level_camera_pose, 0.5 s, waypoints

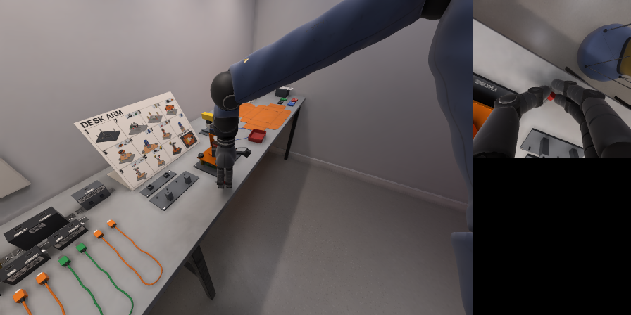R -43 467 436, -4 100 -2, -7 -3 -100, 3, tips 0 -14 177, 15 8 177, -15 14 178. Base. Head 3 38. Camera 1283, 0 62 78, 100 0 0
R489617359496600498493497400003t500500500i500500500m500500500 B500500500 E500500

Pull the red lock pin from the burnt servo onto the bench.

R490620359496600498493497400000t500503498i500501500m500495498
